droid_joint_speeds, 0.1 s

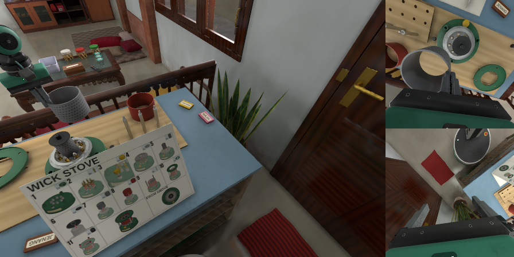R joints 164 71 -126 110 -57 115 -140, 390 -426 543, 0 0 -100, 0 100 0, 110. L joints 117 64 -119 87 101 -86 59, 608 500 298, 2 1 -100, -64 77 -1, 3. Torso joints 687. Base. Head 0 47. Camera 135 0 678, 68 0 -73, 0 -100 0

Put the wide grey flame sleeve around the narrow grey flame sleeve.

[-0.01, 0.00, 0.00, -0.01, 0.00, 0.00, -0.01, 0.00, 0.35, 0.52, 0.04, 0.53, -0.14, -0.39, -0.26, 1.00, -0.001, 0.000, 0.000, 0.00, 0.00, 0.00]
